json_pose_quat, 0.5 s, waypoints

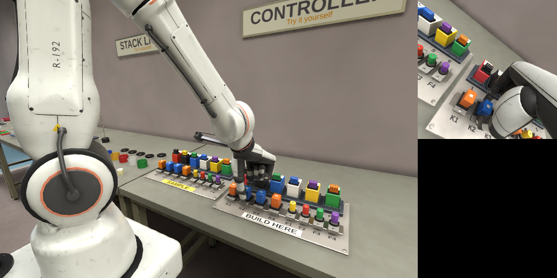R 481 -138 799, 1 0 -100, 100 -6 1, 17, tips 21 38 176, 22 89 177, 9 64 89, -15 61 80, -31 59 72. Base. Camera -85 -353 1150, 82 51 -28, 52 -85 -4
{"arm": {"position": [0.481, -0.138, 0.799], "rotation": [0.003, 0.729, 0.685, 0.003], "gripper": 0.017, "thumb": [0.021, 0.038, 0.176], "index": [0.022, 0.089, 0.177], "middle": [0.009, 0.064, 0.089], "ring": [-0.015, 0.061, 0.080], "little": [-0.031, 0.059, 0.072]}, "base": [0.000, 0.000, 0.000]}

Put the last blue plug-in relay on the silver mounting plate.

{"arm": {"position": [0.488, -0.157, 0.874], "gripper": 0.028, "thumb": [0.021, 0.031, 0.176], "index": [0.022, 0.101, 0.178], "middle": [0.009, 0.062, 0.105], "ring": [-0.014, 0.058, 0.091], "little": [-0.031, 0.057, 0.081]}}
